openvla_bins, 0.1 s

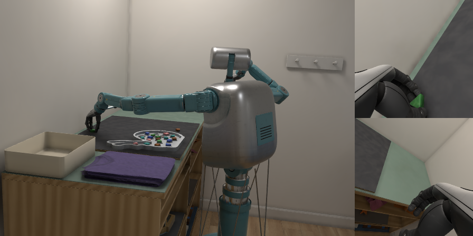R 345 -168 2452, -6 98 20, -76 -17 62, 38, tips 15 20 124, 24 73 125, 7 73 125. L -480 66 2112, -6 97 22, 85 16 -51, 22, tips 16 -28 125, 24 -64 126, 6 -64 126. Base. Camera 1406, 5 -98 -21

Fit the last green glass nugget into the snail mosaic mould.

128 128 128 128 128 128 100 128 128 128 128 128 128 128 128 128 128 127 128 128 128 128 17 128 127 127 128 128 128 128 128 128 128 128 128
